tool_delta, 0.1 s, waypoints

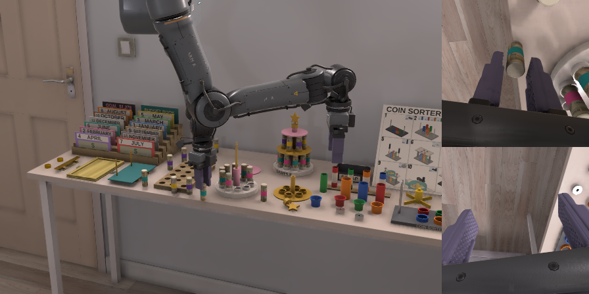R 315 538 1516, 0 100 0, 9 0 100, 94. L -66 760 1831, 0 100 0, 63 0 78, 29. Base. Camera 824, 0 32 95, 100 1 0

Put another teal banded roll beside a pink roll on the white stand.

R500500500 L500501507500500499488 B500500500
